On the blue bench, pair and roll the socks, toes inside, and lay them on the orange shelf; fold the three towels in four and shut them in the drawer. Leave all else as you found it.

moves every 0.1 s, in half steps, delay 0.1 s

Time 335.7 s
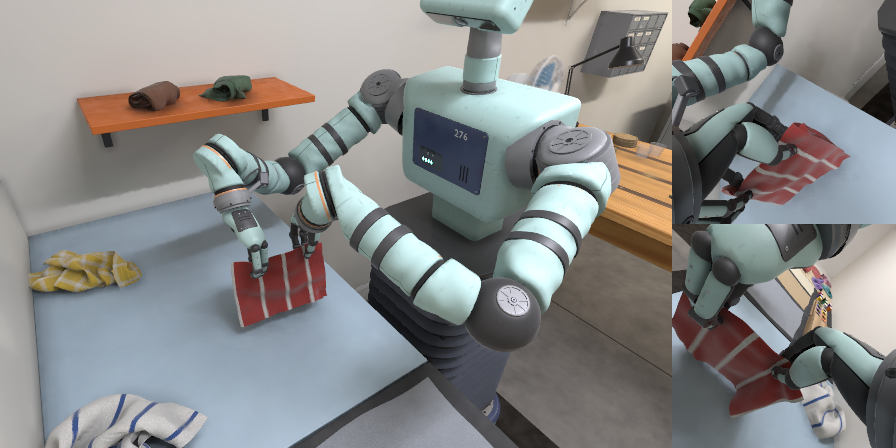C532 R469617395500600499553499415000t514536602i517549605m504547604e474609475 L490616409499600500553501415001t513466603i518452605m504453604e555591342

R521502534 L522502535
R521504534 L522502535
R522504535503498499500e502512526 L522504535
R522502535 L521504534
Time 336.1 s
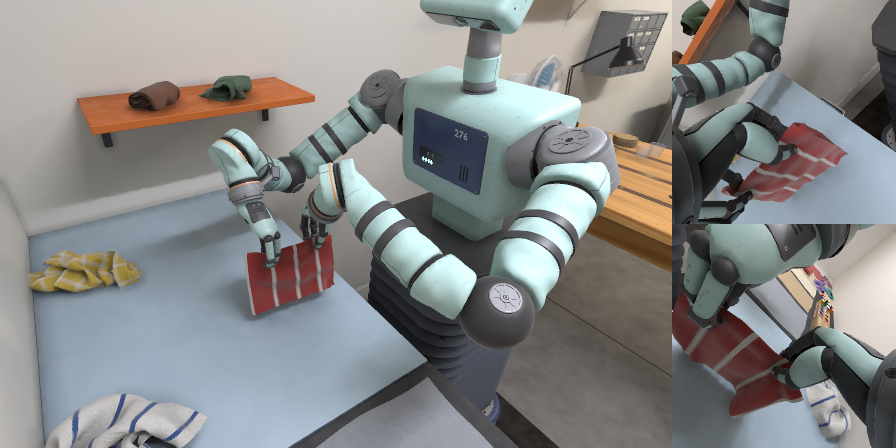C532 R473617403500600499553499415000t514536602i517549605m504547604e474612482 L495617416499600500553501415001t513466603i518452605m504453604e553592344

R519504532 L519504532e489506512
R509510526 L509508526e490510515
R498514518500500500500 L498514518e490510515
R491518513 L493518514e491510516
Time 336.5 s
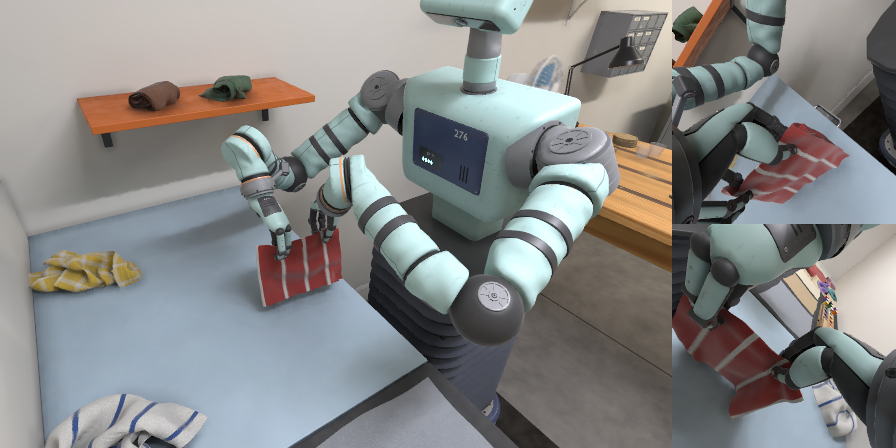C532 R476618409500600500553500415000t514536602i517549605m504547604e475614487 L497618422499600500553501415001t513466603i518452605m504453604e551594346

R491518513 L491520516e491510516
R489520519 L489520519498500499500e486508520
R486522524498500499500 L486522524
R484522528 L485522526
